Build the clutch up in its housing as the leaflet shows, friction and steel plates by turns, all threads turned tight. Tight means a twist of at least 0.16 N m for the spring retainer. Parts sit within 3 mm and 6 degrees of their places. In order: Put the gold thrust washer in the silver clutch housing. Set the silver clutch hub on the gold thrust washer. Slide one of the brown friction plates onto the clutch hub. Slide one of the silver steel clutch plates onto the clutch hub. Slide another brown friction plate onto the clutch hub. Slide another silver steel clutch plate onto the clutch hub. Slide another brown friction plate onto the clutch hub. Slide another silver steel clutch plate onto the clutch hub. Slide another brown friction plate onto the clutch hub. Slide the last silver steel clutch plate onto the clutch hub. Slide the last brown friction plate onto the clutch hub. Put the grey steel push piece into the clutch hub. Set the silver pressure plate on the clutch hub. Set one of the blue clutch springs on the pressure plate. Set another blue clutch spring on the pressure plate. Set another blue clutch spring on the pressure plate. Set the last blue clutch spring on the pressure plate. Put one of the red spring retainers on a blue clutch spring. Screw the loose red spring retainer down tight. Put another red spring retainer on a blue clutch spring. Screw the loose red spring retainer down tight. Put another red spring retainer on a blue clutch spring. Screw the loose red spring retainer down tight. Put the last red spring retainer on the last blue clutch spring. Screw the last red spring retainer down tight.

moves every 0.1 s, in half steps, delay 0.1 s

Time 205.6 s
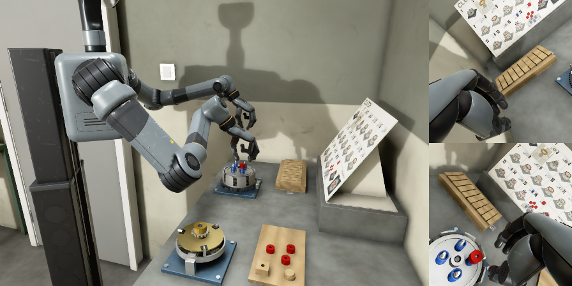C517 R529590501500600500600500502031t517523623i526571624m506570624r487540563e480568421 L537578573500600500404500530013t517468624i525438624m506439624r487460566e428548594

R514492370502454501500r500501503e460468348
R513498372499454502500
R513506375499454502500r500500501
R513514375500454500500
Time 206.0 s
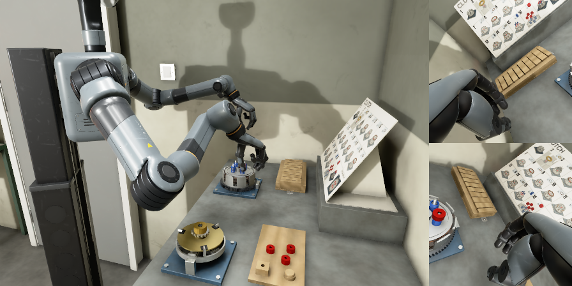C517 R532589473500600500594500535032t517522624i526571625m506571624r487541566e472562389 L537578572500600500405500530013t517468624i525438624m506439624r487460566e428548594

R513520375500454500500
R514530376500454500500
R513538380500456500500
R513546380500456500500
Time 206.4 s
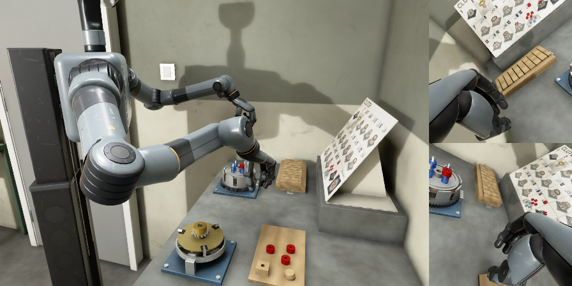C517 R535596443500600500573500568032t517522624i526571625m506571624r487540567e456540362 L537578572500600500405500530013t517468624i525438624m506439624r487460566e428548594

R514548383500458503500
R516546387499460502500
R512544395500462500500
R507542424502472501500
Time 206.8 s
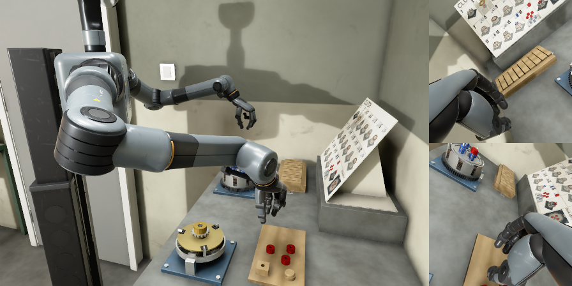C517 R538605421500600499552501585032t517522624i526571625m506571624r487540567e454529358 L537578572500600500404500530013t517468624i525438624m506439624r487460566e428548594

R502538458502484501500
R500526484500492500500
hold
hold
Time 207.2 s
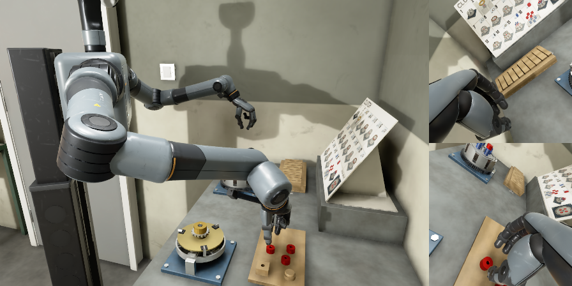C517 R538612413500600501543499590032t517522624i526571625m506571624r487540567e454531358 L537578572500600500404500530013t517468624i525438624m506439624r487460566e428548594

R500500500
hold
R500500500
hold
R499506502
R499524502
